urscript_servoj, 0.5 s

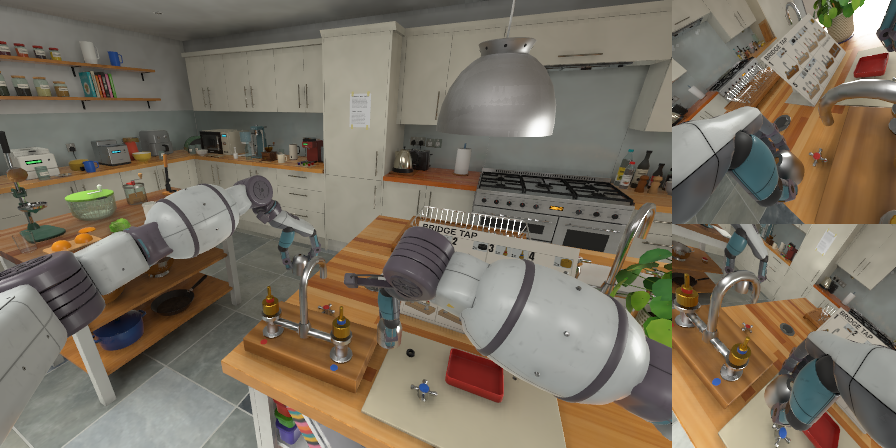R joints 89 20 -72 108 -136 89 -118, 669 129 181, 1 0 -100, 96 29 1, 43, tips 21 24 153, 30 88 155, 6 88 154. L joints 90 54 -64 68 96 -66 -32, 844 440 181, -1 -1 -100, -76 65 0, 43, tips 21 -23 153, 31 -88 155, 5 -86 154. Torso joints 526. Base. Head 23 22. Camera 165 36 619, 85 36 -38, 39 -92 0
servoj([1.5500, 0.3555, -1.2622, 1.8853, -2.3744, 1.5519, -2.0568]) # right
rq_move(162) # right
set_thumb([0.021, 0.024, 0.153]) # right
set_index([0.030, 0.088, 0.155]) # right
set_middle([0.006, 0.088, 0.154]) # right
servoj([1.5721, 0.9476, -1.1224, 1.1888, 1.6756, -1.1589, -0.5647]) # left
rq_move(163) # left
set_thumb([0.021, -0.023, 0.153]) # left
set_index([0.031, -0.088, 0.155]) # left
set_middle([0.005, -0.086, 0.154]) # left
set_torso([0.526])
set_base([0.000, 0.000, 0.0000])
set_head([0.4021, 0.3856])

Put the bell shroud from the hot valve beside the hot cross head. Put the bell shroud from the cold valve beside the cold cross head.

servoj([1.4344, 0.3905, -1.3532, 1.8650, -2.5034, 1.4282, -2.0353]) # right
rq_move(194) # right
set_thumb([0.024, 0.044, 0.149]) # right
set_index([0.029, 0.075, 0.152]) # right
set_middle([0.006, 0.082, 0.152]) # right
servoj([1.4944, 0.7947, -1.1256, 0.9094, 1.7364, -1.1053, -0.8592]) # left
rq_move(195) # left
set_thumb([0.024, -0.043, 0.149]) # left
set_index([0.030, -0.075, 0.152]) # left
set_middle([0.006, -0.080, 0.152]) # left
set_base([0.000, 0.000, 0.0002])
set_head([0.3995, 0.3861])
